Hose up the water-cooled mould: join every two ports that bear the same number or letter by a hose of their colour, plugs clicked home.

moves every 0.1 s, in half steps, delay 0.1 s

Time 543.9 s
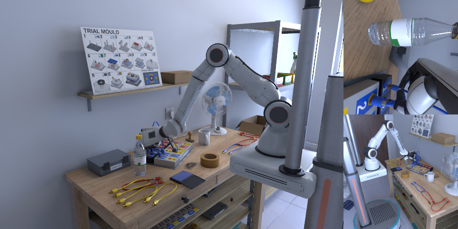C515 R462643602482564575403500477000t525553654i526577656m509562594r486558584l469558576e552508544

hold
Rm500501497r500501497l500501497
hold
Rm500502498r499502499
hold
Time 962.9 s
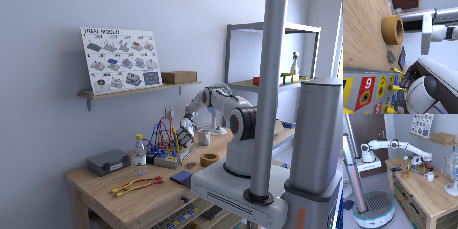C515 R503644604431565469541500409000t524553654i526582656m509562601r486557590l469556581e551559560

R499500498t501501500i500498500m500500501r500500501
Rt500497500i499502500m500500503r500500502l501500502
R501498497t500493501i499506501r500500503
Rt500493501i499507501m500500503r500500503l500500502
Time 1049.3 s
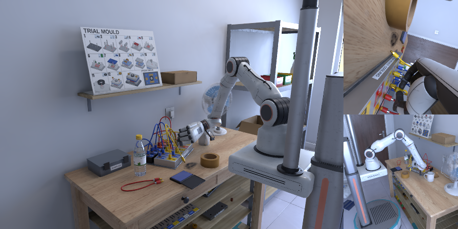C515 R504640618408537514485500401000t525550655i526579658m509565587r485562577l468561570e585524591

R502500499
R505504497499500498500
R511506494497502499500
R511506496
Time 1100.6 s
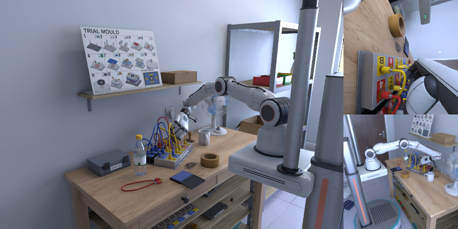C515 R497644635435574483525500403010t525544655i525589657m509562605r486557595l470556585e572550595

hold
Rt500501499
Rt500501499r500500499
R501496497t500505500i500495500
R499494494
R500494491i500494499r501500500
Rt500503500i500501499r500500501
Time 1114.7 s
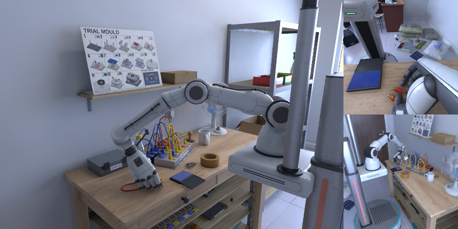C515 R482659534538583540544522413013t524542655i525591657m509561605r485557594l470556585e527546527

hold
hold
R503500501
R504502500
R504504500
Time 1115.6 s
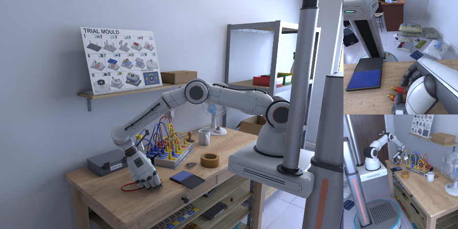C515 R482660534537584541543523413012t526543654i525591657m509561605r485557594l470556585e527546526

R510502492
R510502492
R508504493t498499502
hold
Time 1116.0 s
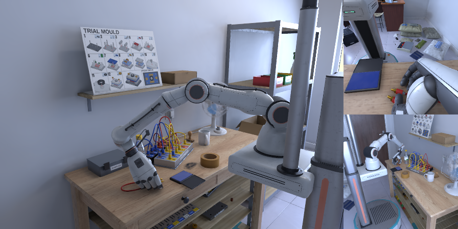C515 R483660532537584541544523413013t525542654i525591657m509561605r485557594l470556585e527544526

hold
hold
R505504504t498501501i500498500
R504504507t499504500i500494499
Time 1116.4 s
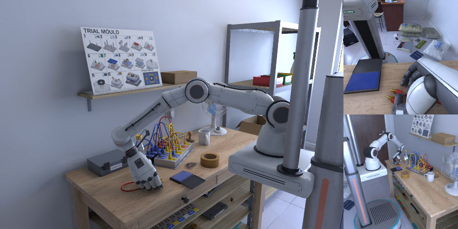C515 R483660532537584541544523413012t525543655i525591657m509561605r485557594l470556585e527544525

R503504505
R504504503i501495500
Rt499501501i500495500
Ri500495500
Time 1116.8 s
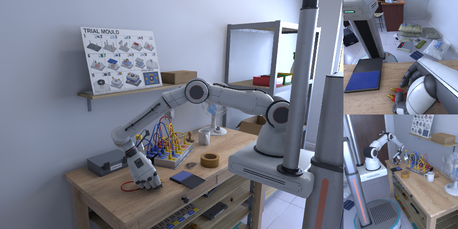C515 R483660533537584541544523413004t525548653i525586657m509561605r485557594l470556585e527545526

Rt499501501i500495500
Rt500503501i501495500
Rt500504500i501495500
Rt500499500i501494500
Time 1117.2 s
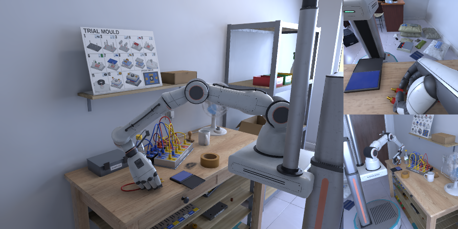C515 R483661533537584540544523413000t524550655i526580657m509561605r485557594l470556585e527545526

Rt500503498i500496497m500501499r500500499l500500499
Rt501509495i501492494m500500496r500500496l500500496
Rt502514494i502490493m500500495l501500496
R503496501m500500495r500500496l501501496
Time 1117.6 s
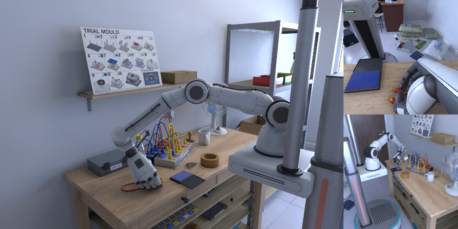C515 R483661533537584540543523413000t524549655i526579657m509562602r486557591l470556582e527545526

R503490501t501514494i502489494m500500495r500500496l501501496
R503484501m500500496r500501496
R502480499m500500496r500501496l501501497
R502480499m500500496r500501496l500501497
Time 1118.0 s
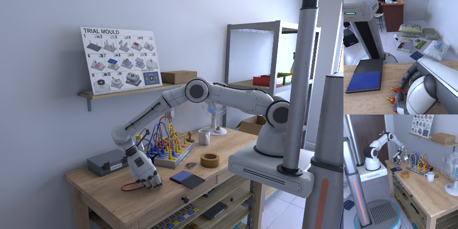C515 R483659533537584540543523413000t525549655i526579657m509562596r486558586l470557578e527544526

R503486501m500500496r500501496l500501497
Rm500500496r500501496l500501497
hold
Rm500502498r500502498l500501498
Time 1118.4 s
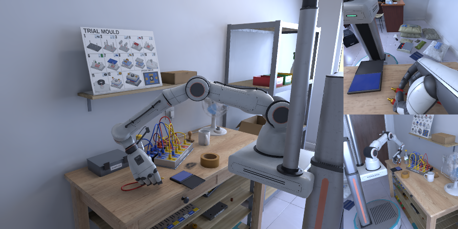C515 R483657533537584540544523413000t525549655i526579657m509562591r486559581l469558574e528542526

R501498497
R497498486
R492498473m500501499r499501499
R484498459
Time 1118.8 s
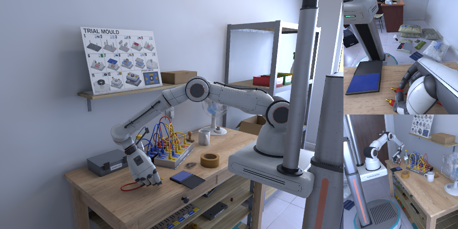C515 R482657531537584540544523413001t525549655i526579657m509564590r486560580l469559573e527543525

R479498450
R479498445
R478498444500502500500
R479498441497504499500
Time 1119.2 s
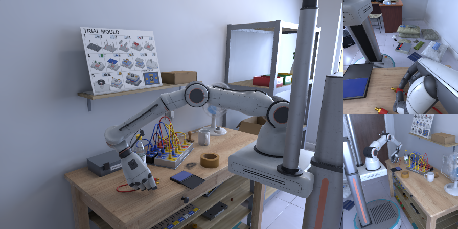C515 R477656520537583541543523413001t525549655i526579657m509564589r485561580l469559572e526548520

R479498445495506498500
R477498446491510500500
R477498446488516500500
R478498448486520499500
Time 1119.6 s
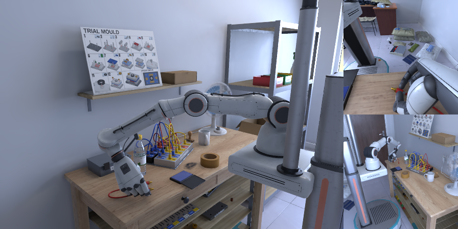C515 R472656507540585534538518409001t525549655i526579657m509564589r485561580l469559572e524556516

R478498448483522498500
R481500453480524497500
R484502463480524497500
R488506470483522498500
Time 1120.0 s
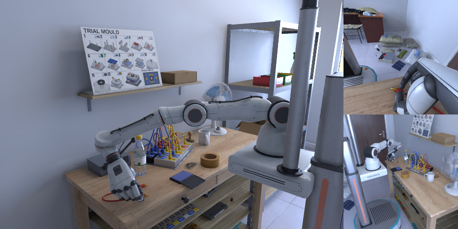C515 R467657495546587516523506403001t525549655i526579657m509564589r485561580l469559572e524567517

R490508478486520499500
R495510487488516500500
R499512494491512500500
hold
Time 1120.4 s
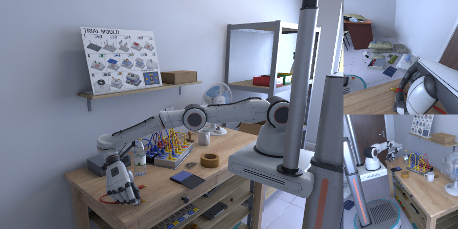C515 R465659490548587502510496401001t525549655i526579657m509564589r485561580l469559572e524572519

R503500501498502501500
hold
hold
Rt500507497i501494497
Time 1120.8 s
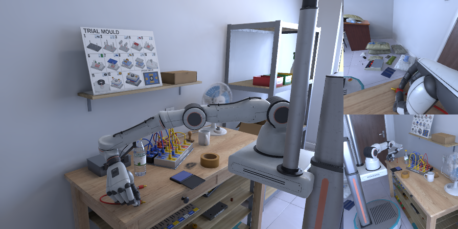C515 R465660490548588499508495400001t525549655i526579657m509564589r485561580l469559572e524572520

Rt499500500i500499500
Rt500499500i500501500
Rt500498500i500502500
Rt501497500i500503500
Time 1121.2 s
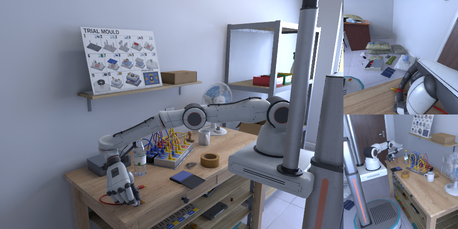C515 R465660490548588499508495400002t524549655i526580657m509564589r485561580l469559572e524572520

Rt500495500i499507500m500499504r500499502l500499502
Rt500493499i499510499m500499508r501496505l500500504
Rt500496499i499508499m500499508r500498508l500499506
Rm500500509r500499505l502496506
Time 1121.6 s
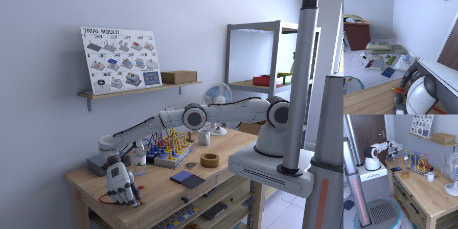C515 R465660490548588499508495400012t525542655i525589657m509563595r486558583l468559575e524572520

Rm500499507r500500503l502497505
Rm500499506r500500503l501498504
Rm500500503r500500503
Rm500500502r500500503l500500503
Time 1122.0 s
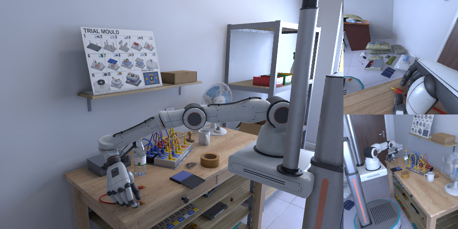C515 R465660490548588499508495400014t525542654i525591657m509562604r486557589l470555582e524572520

Rr500500503
R504502503498502501500r500500503
R504510507499506503500
R505510509499506503500
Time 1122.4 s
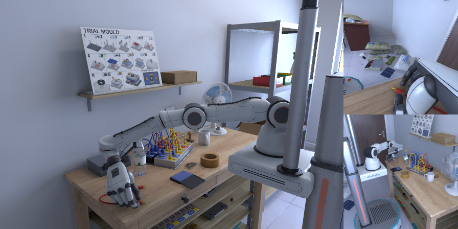C515 R465661490548588498507495400014t525542654i525592657m509562605r486557593l470555584e524572520

R505502504501504502500
R503498501
hold
hold
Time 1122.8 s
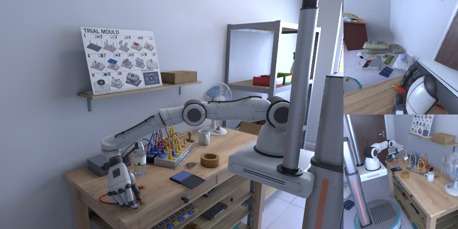C515 R465662491547588497504495400014t525542654i525592657m509562605r486557593l470555584e524568521

hold
R503500501500510500500
R504502500500518500500
R504502500
R504502498498504501500t499500501
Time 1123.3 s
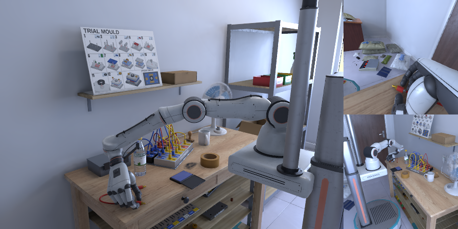C515 R465662491547588494497495400013t525542654i525592657m509562605r486557593l470555584e524564522

hold
hold
Rt499502501i500497500
Rt499504501i500495500
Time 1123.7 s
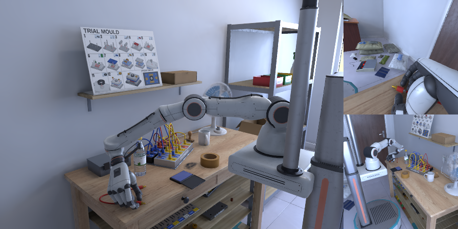C515 R465662490547588493495495400013t525542654i525591657m509562605r486557593l470555584e524562523

hold
Rt499503500i501495500
Rt499502500i501495500
Rt499502500i501495500
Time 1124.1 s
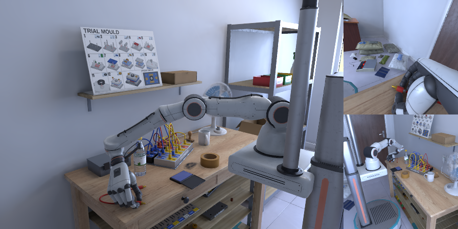C515 R465662490547588493495495400007t526546654i525586657m509562605r486557593l470555584e524562523

Rt498503501i500495500
Rt498503501i500495500
Rt499504501i500498500
Rt499501499i501498498
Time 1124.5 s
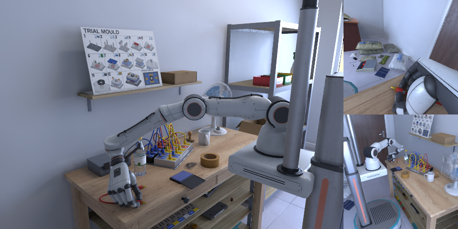C515 R465662490547588493495495400002t526548655i526581657m509562605r486557593l470555584e524562523

Rt499505497i501493496m500500497r500500497l501501497
Rt500509495i502489494m500499495r500500496l501501496
Rt500511496r500500496
Rt500511496i502489495m500500495r500500496l501501496
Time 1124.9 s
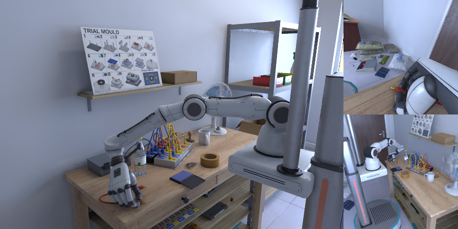C515 R465663490547588493495495400000t526549653i526579656m509562601r486557590l470556581e524562523

Rt500511496m500500495r500500496
Rm500500496r500501496l501501497
Rm500500496r500501496l500501497
Rm500500496r500501496l500501497
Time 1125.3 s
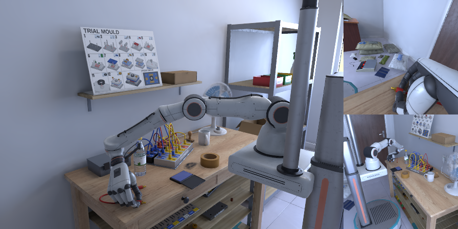C515 R465662490547588493495495400000t526549654i526579656m509561596r486558585l470557577e524562523

Rm500500496r499501496l500501497
Rm500501497r499501497l500501497
hold
Rm500502498r500502498l500501499
R503498501
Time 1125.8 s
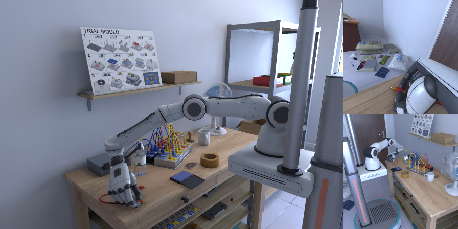C515 R465662490547588493495495400000t526549654i526579656m509563590r486559580l469559573e524562523

R503492501
R503482501
R502470499t501508497i501493496r499501499
R502468499t501505499i501496498m500500499l500500499
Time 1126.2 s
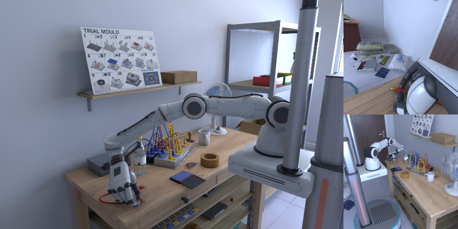C515 R465660490547588493495495400001t525549654i526579656m509564589r486560580l469560572e524561523

R503478501
hold
R504498500t501505498l501500500
hold
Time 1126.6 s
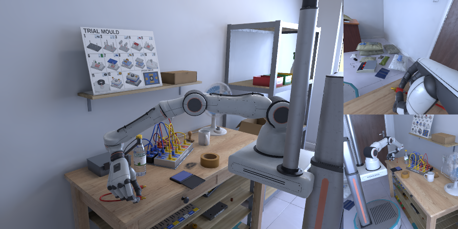C515 R465657490547588493495495400001t525549655i526579657m510564588r485561579l468560572e524558523

hold
hold
R501498502
R502498504 B499501500
R504498507 B498503500
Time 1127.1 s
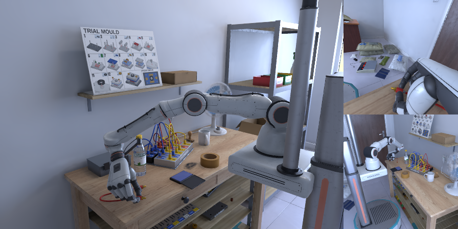C515 R465657490547588493495495400001t525549654i526579657m510564588r485561579l469560572e524558523

R505498509 B498504500
R503496510 B497505500
R505496513 B497505500
R505498513 B496506500
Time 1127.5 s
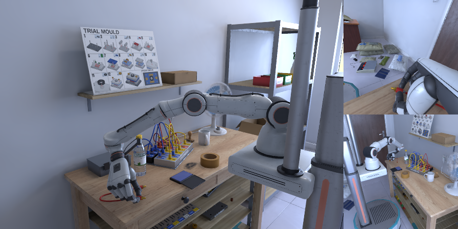C515 R465657490547588493495494400001t525549654i526579657m510564588r485561579l469560572e524557522

R505498518 B495507500
R506498519 B495508500
R507498521 B494509500
R505498522 B494509500
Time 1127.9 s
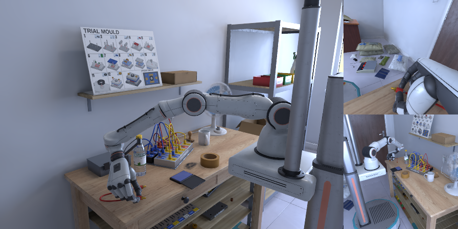C515 R465657490547588493495494400001t525549654i526579657m510564588r485561579l469560572e524557520

R506496524 B493510500
R507496526 B493511500
R508498527 B493512500
R507498530 B492512500
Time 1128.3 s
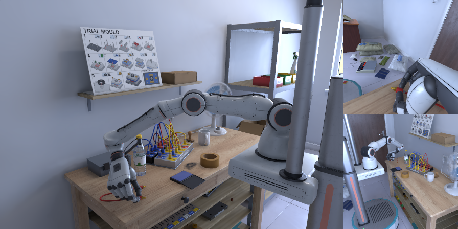C515 R465657490547588493495494400001t525549654i526579657m510564588r485561579l469560572e523556517

R507498530 B492512500
R507498530 B492513500
R506498531 B491514500
R507498533 B491514500
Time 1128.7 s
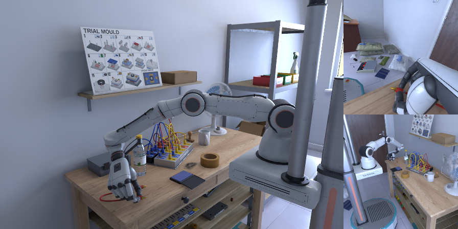C515 R465657491547588493495494400001t525549654i526579657m510564588r485561579l469560572e523556514

R508498532 B491514500
R508498535 B491514500
R508498532t502505498m500500501 B491514500
R508496532 B491514500
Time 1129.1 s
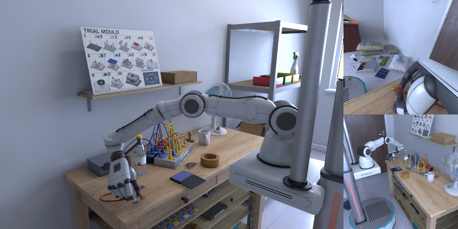C515 R465657491547588493495494400001t525549654i526579657m510564588r485561579l469560572e522557511

R508498532503500501500 B491514500
R508498535 B491514500
R508498532 B491514500
R508498532 B491514500
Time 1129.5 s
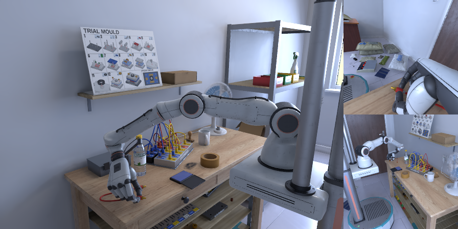C515 R465657491547588493495495400002t526549654i526579657m509564589r485561579l469560572e522556507

R508498532 B491513500
R507498530 B492513500
R507498530 B492512500
R506498527 B492512500
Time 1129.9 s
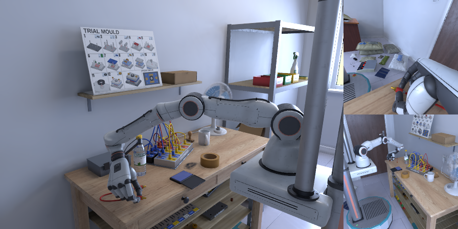C515 R466657491547588493495495400002t526549654i526579657m509564589r485561579l469560572e522557503

R507496526 B493511500
R506498524 B493511500
R506498524 B493510500
R507498521 B494509500
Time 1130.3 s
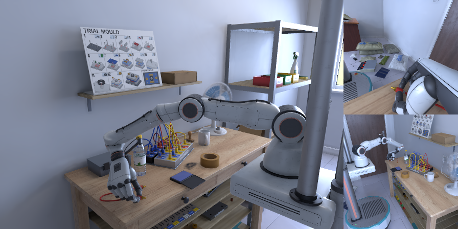C515 R465657491547588493495495400002t526549654i526579657m509564589r485561579l469560572e521559500

R505496522 B495509500
R506498519 B495508500
R506498515 B495507500
R505498513 B496506500
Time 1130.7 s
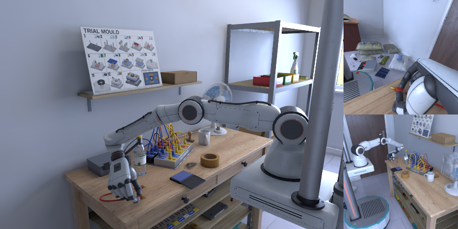C515 R466657491547588493495495400002t526549654i526579657m509564589r485561579l469560572e521560498

R504498511 B497505500
R503498510 B497504500
R504498507 B498503500
R505498504 B499503500
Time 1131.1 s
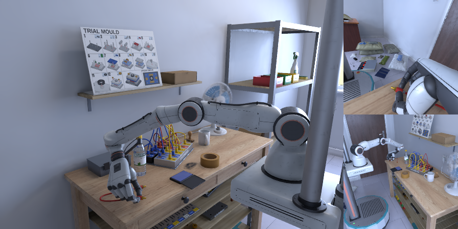C515 R466657490547588494495495400002t526549654i526579657m509564589r485561579l469560572e521561496

R504498503
hold
hold
R503484501t501507497r500500501l501499501
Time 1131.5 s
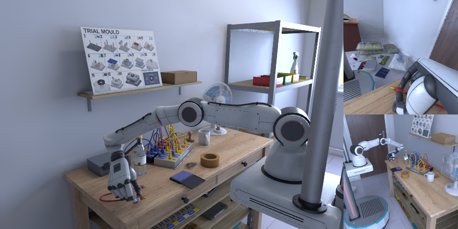C515 R465657490547588494495495400002t526549654i526579657m509564589r485561579l469560572e521561496

R501470502t501510495i501492496
R500456504t502511495i502490495
R501446506i501491496
R501432511503500501500t501510496r500501499
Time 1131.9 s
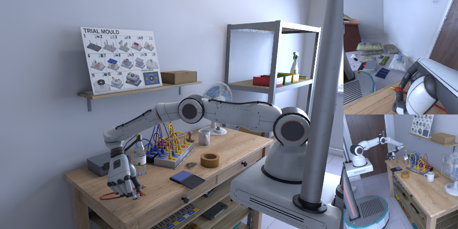C515 R465651491547588494495495400001t526549654i526579657m509564589r486561580l469559573e521557496

R501418513
R500412516i502490495
R503412519502500499500
R505412518503500501500t502513494i502488493
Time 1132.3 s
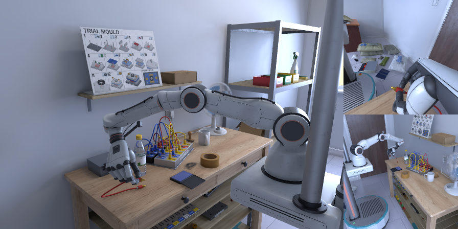C515 R465635494546589495495497400001t526550654i526579657m509564589r486561580l469559573e523547496

R507412517503500501500t502515493i503486492
R510412518t502517492i503484491
R515416519502500499500t503519491i504482490
R521416521502504499500t503521489i504481488
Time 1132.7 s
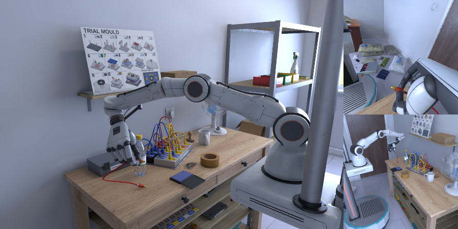C515 R465616498545589497495499400000t526550654i526579657m509564589r486561580l469559573e527536496

R525416520501508497500
R530420525501514497500
R536422528499518498500
R545430532499524498500
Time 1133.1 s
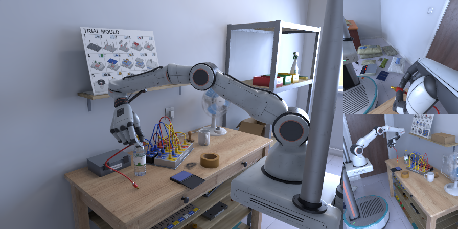C515 R469598503544589496489500401000t526550654i527579656m509564589r486561580l469559573e533525497

R553436537500528500500
R560446542499530503500
R564456545500532504500
R564468545504534507500t503519491i503483490
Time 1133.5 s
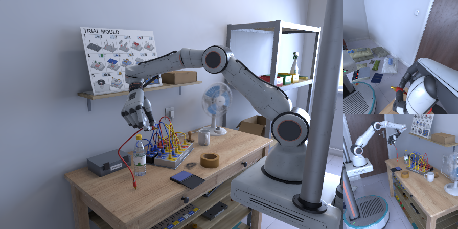C515 R480584510542590487470500405000t526550654i527579656m509564589r486561580l469559573e546509500

R562474546507534512500t503521490i503481489
R561480544509532516500t503521489
R558484543511530517500
R554488541513530516500
